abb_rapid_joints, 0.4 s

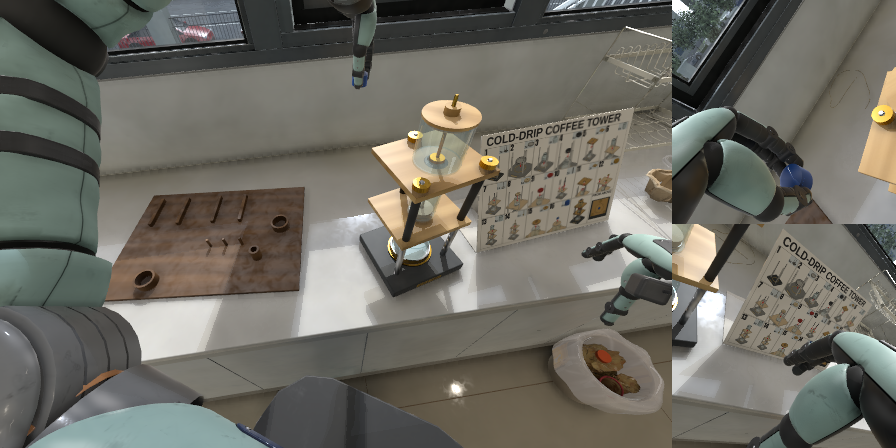R joints 64 84 -45 143 95 -100 107, 398 -227 1053, 0 0 -100, 100 0 0, 81, tips 13 -10 103, 18 89 104, 3 90 105. L joints 112 63 -68 102 122 -119 115, 508 155 1233, -1 0 -100, -97 -23 1, 14, tips 12 -24 104, 20 -50 106, 6 -51 105. Torso joints 262. Base. Head 22 45. Camera 123 30 1384, 58 27 -77, 37 -93 -4
T_ROB_R: MoveAbsJ [64.1,84.3,-44.5,142.9,95.0,-99.6,106.9], vmax, fine, tool0;
T_ROB_R: g_MoveTo 80.6;
T_ROB_R: Set_thumb [12.7,-10.4,103.3];
T_ROB_R: Set_index [17.8,89.0,104.3];
T_ROB_R: Set_middle [3.4,89.6,105.3];
T_ROB_L: MoveAbsJ [112.2,62.9,-68.0,102.0,121.7,-118.7,115.4], vmax, fine, tool0;
T_ROB_L: g_MoveTo 14.0;
T_ROB_L: Set_thumb [12.2,-23.6,104.5];
T_ROB_L: Set_index [20.1,-49.8,105.7];
T_ROB_L: Set_middle [5.8,-50.6,104.9];
Set_torso [262.0];
Set_base [0.0,0.0,0.0];
Set_head [22.1,44.7];

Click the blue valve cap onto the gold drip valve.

T_ROB_R: MoveAbsJ [64.1,84.4,-44.4,142.9,95.0,-99.4,106.8], vmax, fine, tool0;
T_ROB_R: Set_thumb [12.6,-10.3,103.3];
T_ROB_L: MoveAbsJ [113.2,47.3,-66.9,89.4,116.2,-114.8,108.2], vmax, fine, tool0;
T_ROB_L: g_MoveTo 0.4;
T_ROB_L: Set_thumb [13.2,-35.8,101.2];
T_ROB_L: Set_index [18.7,-43.7,103.8];
T_ROB_L: Set_middle [5.4,-44.8,102.6];
Set_base [0.1,0.0,0.0];
